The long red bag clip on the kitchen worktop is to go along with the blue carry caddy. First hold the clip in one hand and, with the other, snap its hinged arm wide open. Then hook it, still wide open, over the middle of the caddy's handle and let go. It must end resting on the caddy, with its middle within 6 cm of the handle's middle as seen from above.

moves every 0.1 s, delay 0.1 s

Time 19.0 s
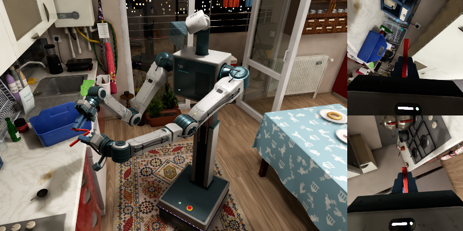C531 R393655466467538414525592531010e442705563 L403657452413507548476408469011e518666486

R509493512505522506500
R510494511505522506500
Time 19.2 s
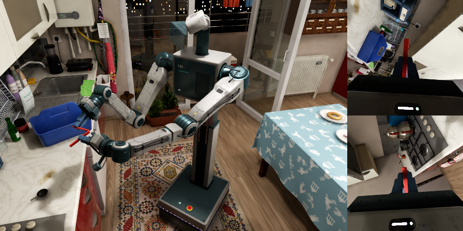C531 R394654468455540420525592531010e449706558 L403657452413507548476408469011e518666486

R511494511505521506500
R511494509504518506500
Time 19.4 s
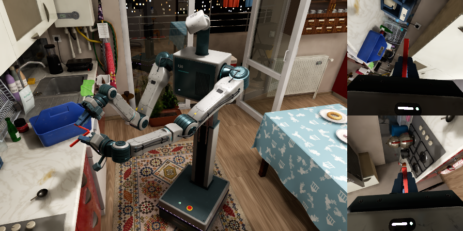C531 R395653470444540427525592531010e457706553 L403657452412507548476408469011e518666486

R510495507503514505500
R507497504502509503500
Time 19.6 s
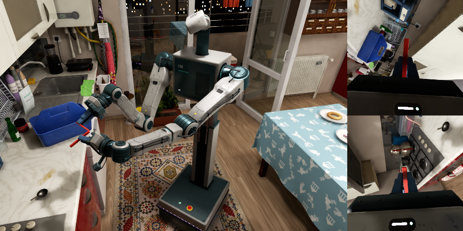C531 R397653471436540435526592531010e464706549 L403657452413507548476408469011e518666486

hold
hold
